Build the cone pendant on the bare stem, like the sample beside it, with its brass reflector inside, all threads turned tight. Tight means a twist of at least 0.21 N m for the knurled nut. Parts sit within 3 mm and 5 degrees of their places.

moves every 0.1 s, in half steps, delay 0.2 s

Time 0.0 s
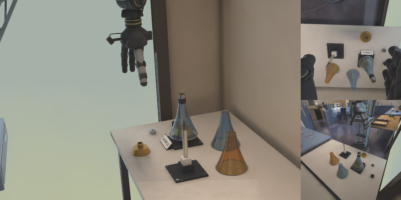C521 R480630653500600500475500597152t500408676i530590678m500590678r470590678e407512579

hold
B504500500
B515500500
B531500499
B545500499
B555500499
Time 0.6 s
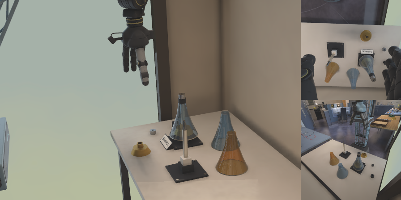C521 R483630654500600500475500597152t500408676i530590678m500590678r470590678e409512579

B561500499
B562500499
B558500499
B550500499
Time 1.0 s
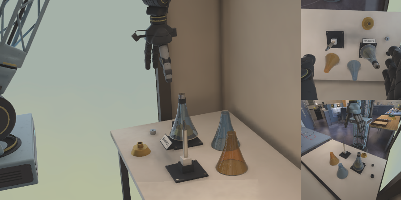C521 R506630660500600500475500597152t500408676i530590678m500590678r470590678e430512584

B538500499
B522500499
hold
hold
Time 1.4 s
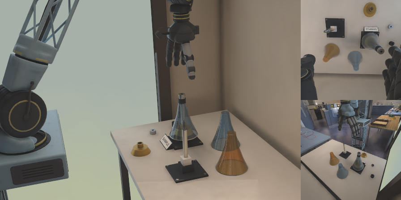C521 R524631664499600500475500597152t500408676i530590678m500590678r470590678e450512590

hold
hold
hold
R498498499i500505498r500505498
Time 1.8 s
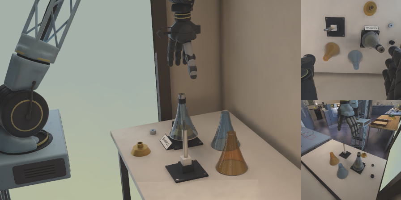C521 R525630664500600500475500597152t500408676i530590678m500590678r470590678e452512590

Ri500516492r500516492
Ri500522488r500522488
Ri500523486r500523486
Ri500516489r500516489
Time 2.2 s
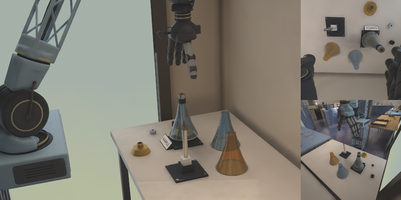C521 R525630664500600500475500597152t500408676i530599674m500590678r470599674e452512590

Ri500513490r500513490
Ri500509493r500509493
hold
R499502502t500502500m500499500
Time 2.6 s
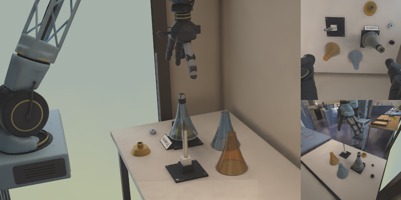C521 R525630664500600500475500597152t500407676i530621660m500590678r470621660e452512590

R488512505501502498500t500505500m500495500
R475526509500504496500t500508500m500492500
R454544513502508492500t500510500m500490500
R439560519501512489500t500510500m500490500
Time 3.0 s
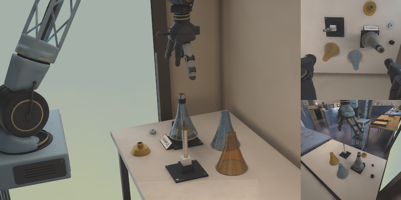C521 R523632665500600500476500597152t500411676i530625657m500587679r470625657e451512590

R430572523503516486500t500509499m500490499
R429576524503520483500t500507499m500490499
R431574521504520481500t500506500m500490500
R435570521502520480500t500506500m500490500
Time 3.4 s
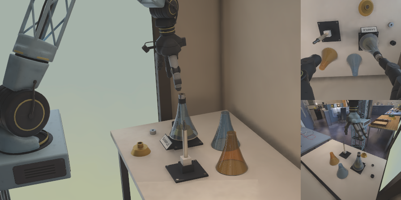C521 R511645669508600501486500599127t500422676i530625657m500573678r470625657e446511594

R440566521501520482500t500507500m500489500
R444564519500518484500t500508500m500488500e466512552
R447562516500518484500t500508500m500488500e477516549
R449564517499518481500t500509500m500488500e482522552
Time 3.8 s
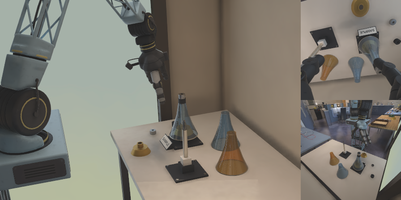C521 R499659673521598500501500600108t500430676i530625657m500561678r470625657e438512603

R446568518499520481500t500509500m500488500e482530561
R445574520498520483500t500509500m500488500e482538568
R446576518498520483500t500509500m500488500e477544577
R448578519496520482500t500509500m500488500e463552587
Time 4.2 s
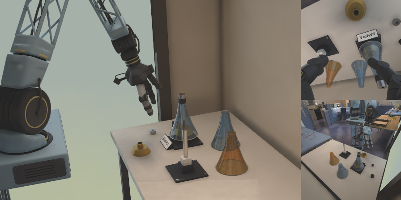C521 R489672676532594495514500599084t500439676i530625657m500546678r470625657e434516614

R448584519496520482500t500509500m500495500
R453590517495518484500t500510500m500495500
R464586512496514486500t500511500m500496500
R475578507499510490500t500512500
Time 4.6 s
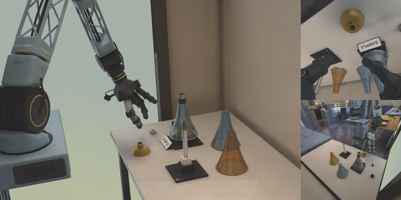C521 R478689680542590487528500596064t500448676i530625657m500535678r470625657e427527631

R485560506498506495500t500512500m500498500
R495542502499504497500t500502499m500497499
R500522500t500508498i500497502m500486496r500497502
Rt500503499i500499500m500501500r500499500
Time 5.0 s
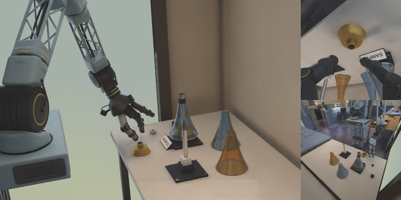C521 R474704682546587482535501594047t500461676i530625657m500532678r470625657e419540646

Ri500501499m500500501r500501499
Rt500502501m500507502
R500502500t500502501
R500514500
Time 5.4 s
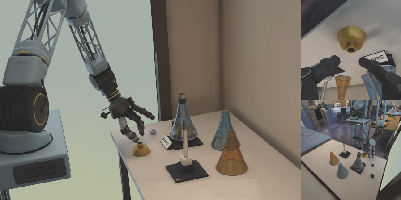C521 R474706682547587482535500593041t500464675i530624657m500528678r470624657e419542648

R500524500m500497500
R502532501t500504500m500495500
R503528499t500505500
R501522498t500505500m500496500
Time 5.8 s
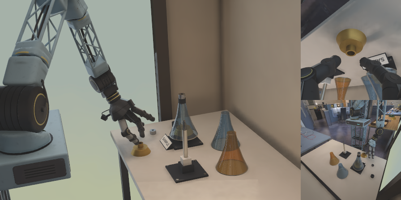C521 R474709682547587482535500593040t500466676i530625657m500529678r470625657e418544650

R499514497t500502500m500499500
R498510499t500506499i500497502m500492498r500497502
R500508500t500502500i500499500m500499500r500499500
R500508500t500504499i500499501m500495499r500499501
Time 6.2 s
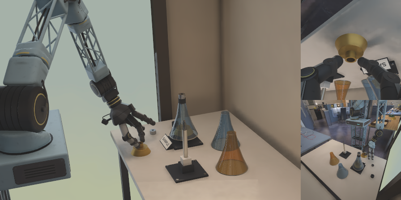C521 R474713682547587482536500593031t500471676i530625657m500525678r470625657e418548653

R500508500t500501500i500502499m500503501r500502499
hold
hold
Rt500499500m500500501
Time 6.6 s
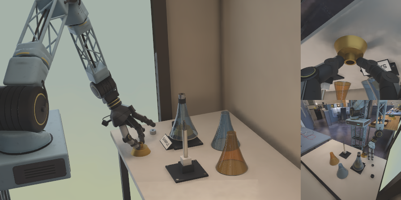C521 R474715682547587482536500593026t500473675i530625657m500523677r470625657e418549654

Rm500496500
Rm500495500
Rm500494500
Rm500499499
Rt500507498i500498502m500489495r500498502
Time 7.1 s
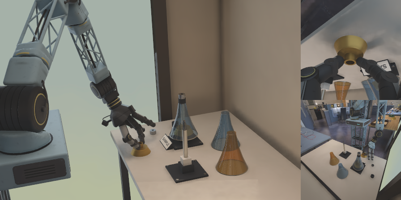C521 R474715682547587482535500593025t500473675i530625657m500521678r470625657e418549654

Rt500515495i500494505m500478490r500494505
Rt500519494i500491508m500473488r500491508
Rt500517494i500492507m500475489r500492507
Rt500511497i500492506m500483494r500492506
Rt500506498i500492506m500489497r500492506
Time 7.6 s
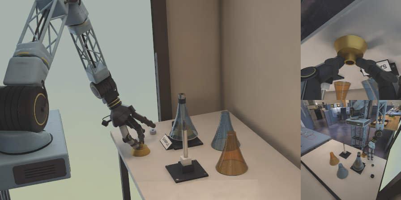C521 R474715682546587482535500593021t500475675i530619662m500519677r470619662e418549654

Ri500494504r500494504
Rt500507498m500488496
Ri500499500m500488496
R500496500i500497502r500497502
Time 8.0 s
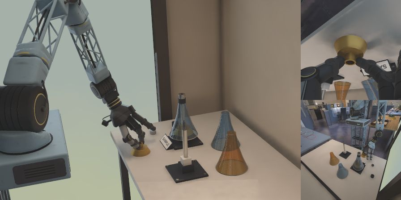C521 R474715682546587482536500593022t500475675i530609670m500520678r470609670e418549654

R500488500i500495503r500495503
R501466498t500507498i500495503
R504442497500504500500i500498501r500498501
R509418496500508500500i500498501r500498501
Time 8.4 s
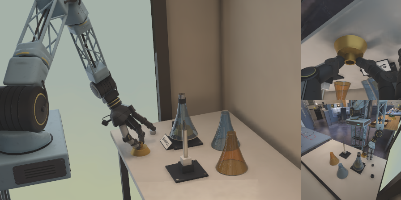C521 R474714682547587482535500594022t500474675i530606671m500520678r470606671e418549653

R518402492500510500500t500509497i500498501m500485494
R527394488500512500500t500512496m500482493r500498501
R537394484500514500500t500514495i500498501m500479491r500498501
R548400479500514500500t500516494i500498501m500477490
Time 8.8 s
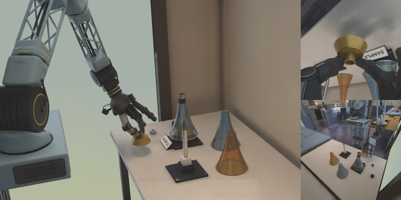C521 R476699681546587481539500592022t500474675i530602673m500519677r470603673e420538644

R556406474498516499500t500517494m500475489r500498501
R563412469498516499500i500498501m500474489
R569420468498516499500t500518493
R578426463500518500500r500498500
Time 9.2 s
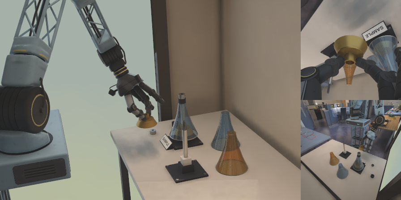C521 R485678677544587477548500588020t500475675i530600674m500519677r470601674e424526631

R583434459500518500500
R587442455500516500500i500499500r500498501
R591448453498516499500r500496502
R592456451498516499500
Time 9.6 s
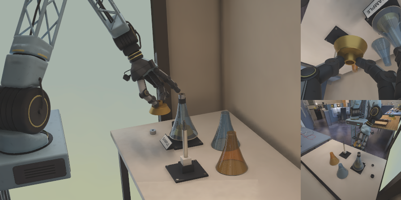C521 R500663669540587472558500581020t500475675i530599675m500519677r470598675e430520621

R594466447498514499500i500497501r500497501
R589478444500512500500
R582488443500510500500
R561502449500508500500
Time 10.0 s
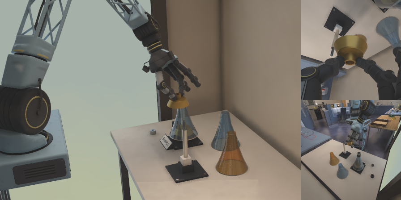C521 R518654659537587467566500575020t500475675i530598675m500519677r470595676e437518615

R537516459
R515518474499502497500
Rt500517494i500499501m500475489
Rt500515495m500477491
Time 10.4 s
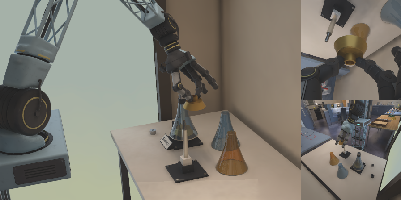C521 R531654649534587465571501571020t500475675i530596676m500519677r470594676e443519613

Rt500510497i500498501m500486495r500499501
Rt500507498m500489497
R488502489i500499500r500499500
R474508474
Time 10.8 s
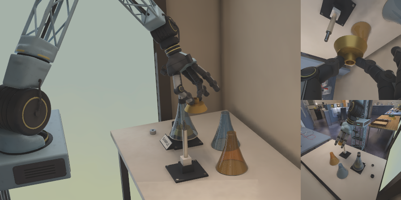C521 R532655647535586464571500570021t500475675i530595677m500519677r470594676e443520613

R458516456m500488496r500501499
R448524446
R451532449
R463536463t500509497i500501499m500486495
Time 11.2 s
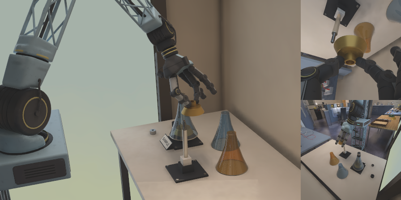C521 R527657643536586464571500570022t500475675i530594677m500519678r470593677e441517611

R481550480t500510497i500501500m500485494
R493562492t500508497m500488495e524524527
R498560499t500508498m500489496e527528529
R500546500t500509497m500487495e519524524
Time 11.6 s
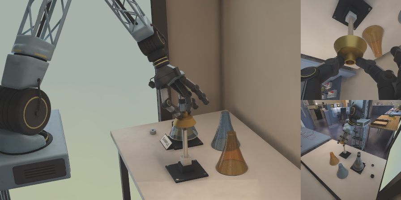C521 R519665635536586465571500571021t500475675i530594676m500519678r470594676e438516611

R500532500t500511496m500484494e510518519
R498522499t500512496m500482493e507512513
R500512500t500508497i500499500m500489496e503506506
Rt500510497m500488496e502504505
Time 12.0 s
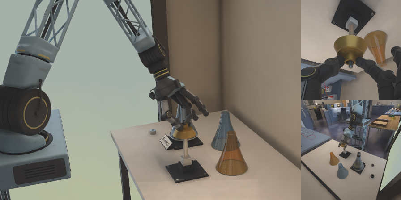C521 R519675635536586464571500570021t500475675i530595677m500519678r470594676e442522617

Rt500512496m500485495
Rt500514495i500501499m500482494
Rt500517494m500479492
R501502498t500519493m500475490
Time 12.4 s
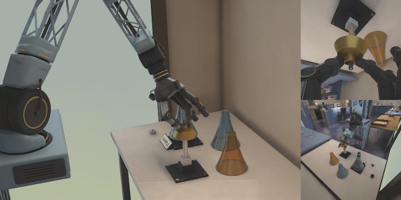C521 R519675635536586464571499570021t500474675i530594677m500518677r470594676e442522618

R501492498
R501490498
Rt500515495i500499501m500479492
Rt500509497m500488496r500499501
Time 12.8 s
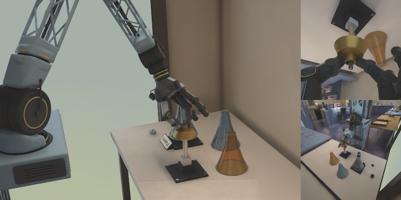C521 R519675635536586464571500570020t500475675i530594676m500519677r470594676e442522617

R500498500t500507498m500489497
hold
Rr500500499
R500502500i500501500r500501499
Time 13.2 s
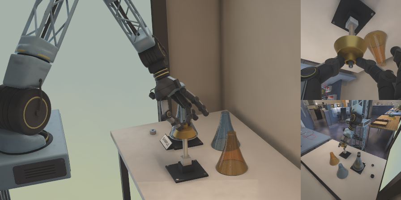C521 R519674635536586464571500570021t500475675i530594677m500520678r470594677e442521616

R505506498
R508510498
R505512498
R502512501t500508497i500500499
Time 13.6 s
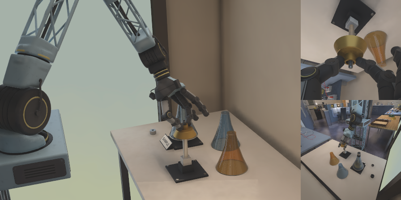C521 R520675635536586464571500570021t500475675i530595677m500520678r470594676e442521617

Rt500511497m500485495
Rt500513495m500483493
Rt500510497i500499500m500487495
Rt500508497m500489496
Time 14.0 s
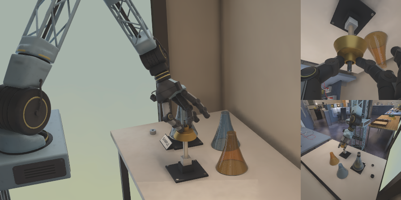C521 R520677635535586464571500570021t500475675i530594676m500519678r470594676e443523618

Ri500500501
Ri500501500
R498512499
R498530499
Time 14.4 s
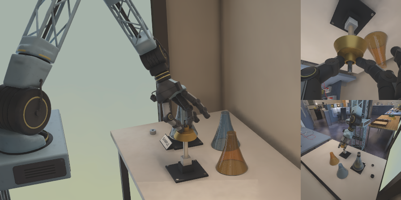C521 R520677635535586464571500570021t500475675i530594676m500520678r470594676e443523618

R500552500
R500562500
R501568498m500488496
R501568498
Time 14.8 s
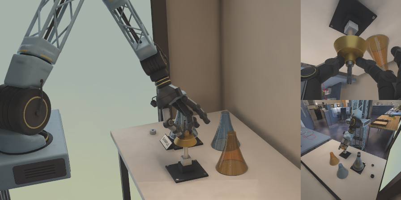C521 R520684635535586464571500570021t500475675i530595676m500520678r470594676e445526622

R500566500t500510497m500485495
R498560499t500508498i500499500m500488496
R498548499t500509497m500487495
R500534500t500508497m500488496
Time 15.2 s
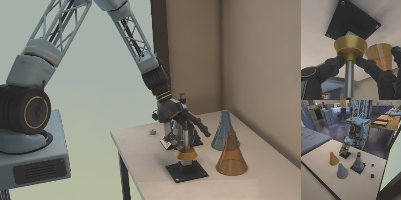C521 R520698635535586464571500570021t500475675i530595676m500519678r470594676e448535630

R500518500t500504499i500501500m500495499
R501508498t500499500m500500501
R501504498m500501500
Rt500499500m500501500
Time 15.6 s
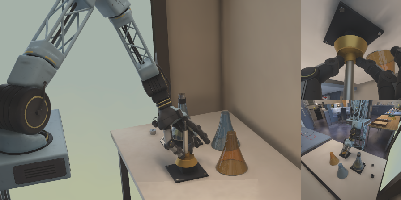C521 R520704635535586464571500570022t500475675i530594676m500520678r470594676e450541635

Rt500499500m500502500
Rt500497500m500502500
Rt500493501i500505497m500508500r500506497
Rt500487501i500517491m500514500r500518491
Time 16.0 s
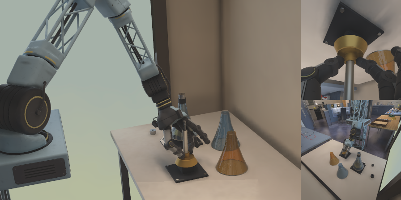C521 R520704635535586464571500570024t500474675i530595676m500521678r470594676e449541635

Rt500482501i500520489m500519500r500520489
Rt500489500i500519488m500518500r500516490
Rt500497500i500513490r500513490
Rt500502500i500510492m500500501r500510492
